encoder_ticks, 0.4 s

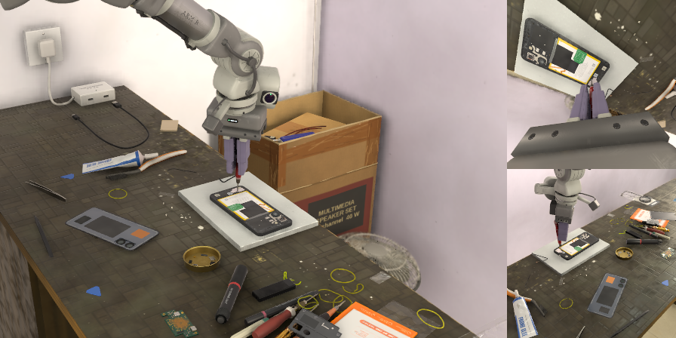R joints 29 71 25 63 -23 47 -40, 653 -156 77, 9 11 -99, -56 83 4, 10. Torso joints 146. Camera -111 -1078 667, 59 67 -45, 76 -65 1
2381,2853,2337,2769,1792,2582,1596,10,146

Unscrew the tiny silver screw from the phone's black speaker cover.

2426,2919,2453,2682,1711,2686,1124,1,146
